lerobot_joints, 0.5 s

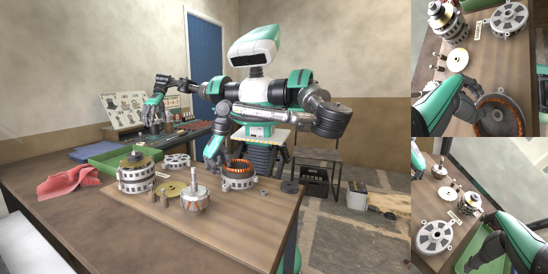R joints 69 108 -47 131 96 -59 17, 402 -347 218, 0 0 -100, 98 21 0, 96, tips 15 -12 123, 21 106 124, 4 106 125, -13 107 122, -28 104 102. L joints 81 29 -74 100 76 -89 18, 442 24 79, -33 32 -89, -55 70 45, 28, tips 15 -25 124, 24 -68 125, 6 -68 125, -10 -41 65, -22 -39 59. Torso joints 228. Base. Camera 1018 360 371, -79 -56 -25, -57 82 -5
{"right_j1.pos": 68.7, "right_j2.pos": 108.3, "right_j3.pos": -47.1, "right_j4.pos": 131.1, "right_j5.pos": 96.0, "right_j6.pos": -59.3, "right_j7.pos": 16.9, "right_grip.pos": 100, "right_thumb_x.pos": 15.0, "right_thumb_y.pos": -12.0, "right_thumb_z.pos": 123.1, "right_index_x.pos": 21.1, "right_index_y.pos": 105.7, "right_index_z.pos": 124.2, "right_middle_x.pos": 4.0, "right_middle_y.pos": 106.3, "right_middle_z.pos": 125.3, "right_ring_x.pos": -12.5, "right_ring_y.pos": 106.7, "right_ring_z.pos": 121.6, "right_little_x.pos": -28.1, "right_little_y.pos": 104.4, "right_little_z.pos": 102.2, "left_j1.pos": 80.8, "left_j2.pos": 28.5, "left_j3.pos": -74.0, "left_j4.pos": 99.7, "left_j5.pos": 76.2, "left_j6.pos": -89.1, "left_j7.pos": 17.8, "left_grip.pos": 29, "left_thumb_x.pos": 14.9, "left_thumb_y.pos": -25.2, "left_thumb_z.pos": 124.3, "left_index_x.pos": 23.7, "left_index_y.pos": -68.2, "left_index_z.pos": 125.1, "left_middle_x.pos": 6.1, "left_middle_y.pos": -68.1, "left_middle_z.pos": 125.4, "left_ring_x.pos": -10.2, "left_ring_y.pos": -40.7, "left_ring_z.pos": 65.4, "left_little_x.pos": -21.5, "left_little_y.pos": -39.1, "left_little_z.pos": 59.2, "t1.pos": 227.8, "forward.pos": 0.0, "left.pos": 0.0, "turn_left.pos": 0.0}

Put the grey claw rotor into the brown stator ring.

{"right_j1.pos": 68.7, "right_j2.pos": 108.3, "right_j3.pos": -47.1, "right_j4.pos": 131.1, "right_j5.pos": 96.0, "right_j6.pos": -59.4, "right_j7.pos": 16.9, "right_grip.pos": 100, "right_thumb_x.pos": 14.9, "right_thumb_y.pos": -12.0, "right_thumb_z.pos": 123.1, "right_index_x.pos": 21.1, "right_index_y.pos": 105.6, "right_index_z.pos": 124.2, "right_middle_x.pos": 3.9, "right_middle_y.pos": 106.3, "right_middle_z.pos": 125.3, "right_ring_x.pos": -12.6, "right_ring_y.pos": 106.7, "right_ring_z.pos": 121.6, "right_little_x.pos": -28.1, "right_little_y.pos": 104.3, "right_little_z.pos": 102.2, "left_j1.pos": 82.1, "left_j2.pos": 29.6, "left_j3.pos": -71.2, "left_j4.pos": 101.1, "left_j5.pos": 78.2, "left_j6.pos": -90.2, "left_j7.pos": 18.8, "left_grip.pos": 29, "left_thumb_x.pos": 15.1, "left_thumb_y.pos": -25.3, "left_thumb_z.pos": 124.3, "left_index_x.pos": 23.8, "left_index_y.pos": -68.2, "left_index_z.pos": 125.1, "left_middle_x.pos": 5.6, "left_middle_y.pos": -67.8, "left_middle_z.pos": 125.6, "left_ring_x.pos": -10.3, "left_ring_y.pos": -40.7, "left_ring_z.pos": 65.3, "left_little_x.pos": -20.7, "left_little_y.pos": -39.2, "left_little_z.pos": 58.7, "t1.pos": 227.8, "forward.pos": 0.0, "left.pos": -0.1, "turn_left.pos": 0.0}
